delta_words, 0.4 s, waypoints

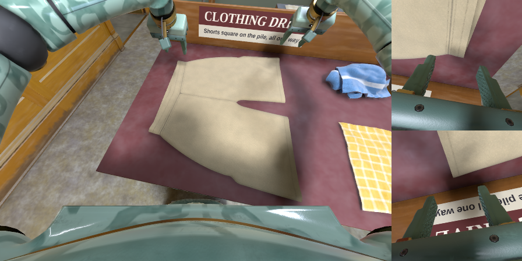R 385 295 557, 10 89 44, -98 0 21, 60. L -76 291 500, 7 92 39, -98 0 19, 60. Base. Head 0 62. Camera 408, 0 88 47, 100 0 0

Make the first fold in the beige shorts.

R down 4 away 1 open 1 L right 13 down 13 away 36 tipaway 3 cw 1 open 1 B500500500
